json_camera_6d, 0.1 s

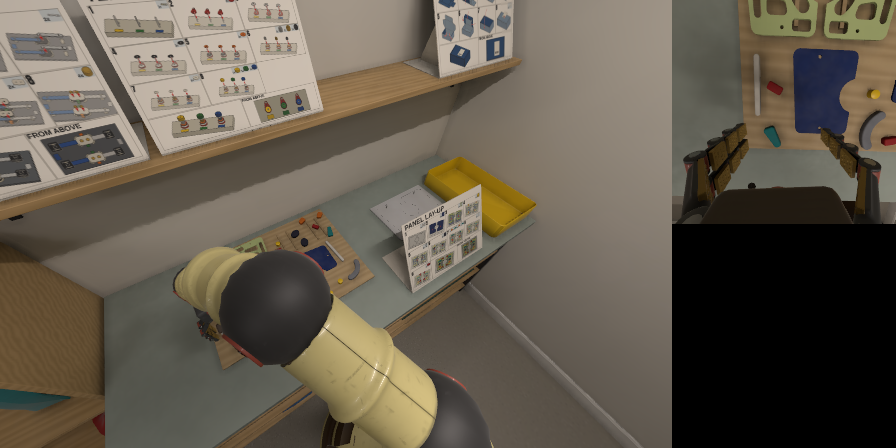R -327 312 773, 1 64 77, 80 -47 38, 112. Base. Camera 906, 1 -64 -77
{"arm": {"position": [-0.327, 0.312, 0.773], "rotation": [-0.604, -0.609, 0.514, 0.797, -0.468, 0.381], "gripper": 0.112}, "base": [0.000, 0.000, 0.000]}

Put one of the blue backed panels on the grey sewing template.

{"arm": {"position": [-0.330, 0.318, 0.780], "rotation": [-0.611, -0.608, 0.508, 0.792, -0.469, 0.391], "gripper": 0.112}, "base": [0.000, 0.000, 0.000]}
